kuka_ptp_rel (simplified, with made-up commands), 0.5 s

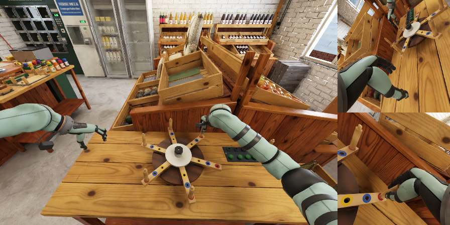R joints 52 37 -34 92 61 -95 73, 596 -168 942, 1 4 -100, 100 0 1, 7, tips 13 29 105, 17 50 106, 2 49 105. L joints 75 96 -78 114 125 -46 -14, 452 304 1012, 0 0 -100, -63 77 0, 58, tips 13 -3 105, 18 -75 105, 3 -75 105. Torso joints 271. Base. Head 1 32. Camera 134 2 1412, 79 1 -61, 1 -100 0

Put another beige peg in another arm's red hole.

R: PTP_REL {A1 -0.93, A2 -0.57, A3 -0.63, A4 -1.48, A5 -2.05, A6 2.70, A7 -1.35}
R: GRIP(0.0)
L: PTP_REL {A1 0.01, A2 -0.11, A3 -0.01, A4 -0.13, A5 0.04, A6 -0.05, A7 -0.01}
L: GRIP(59.0)
